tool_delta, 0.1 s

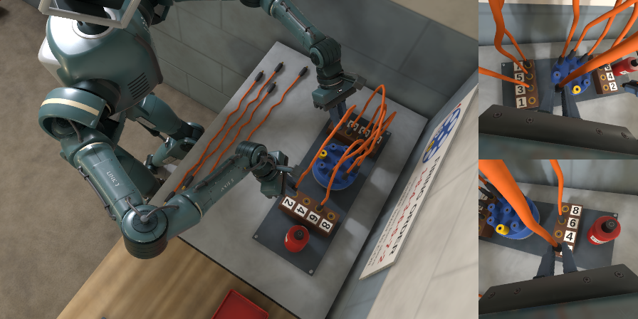R 171 1014 391, 57 82 -8, -14 0 -99, 14. L 309 960 569, 34 81 -47, -80 -1 -59, 15. Base. Camera 1139, 3 90 42, 100 -3 0

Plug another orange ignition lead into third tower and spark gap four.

R512501530500500500486 L512499531501500500486 B500500500
